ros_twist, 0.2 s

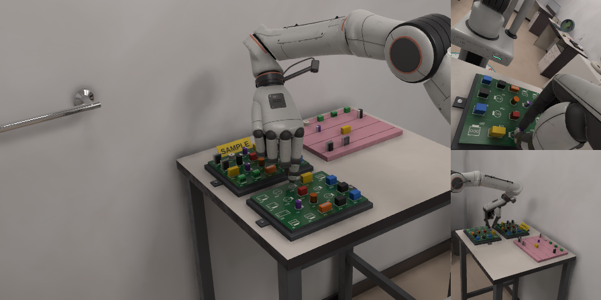R 573 151 62, -5 1 -100, -92 39 5, 0, tips 21 52 177, 23 80 178, 9 64 89, -15 61 79, -31 60 72. Base. Camera -331 739 654, 81 -39 -44, -47 -88 -8

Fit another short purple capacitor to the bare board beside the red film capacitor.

twist: {linear: {x: 0.002, y: 0.000, z: -0.011}, angular: {x: 0.00, y: 0.00, z: 0.00}}
gripper: {position: 0.000}
thumb: {thumb_x: 0.000, thumb_y: 0.000, thumb_z: 0.000}
index: {index_x: 0.000, index_y: 0.000, index_z: 0.000}
middle: {middle_x: 0.000, middle_y: 0.000, middle_z: 0.000}
ring: {ring_x: 0.000, ring_y: 0.000, ring_z: 0.000}
little: {little_x: 0.000, little_y: 0.000, little_z: 0.000}
cmd_vel: {linear: {x: 0.000, y: 0.000}, angular: {z: 0.00}}
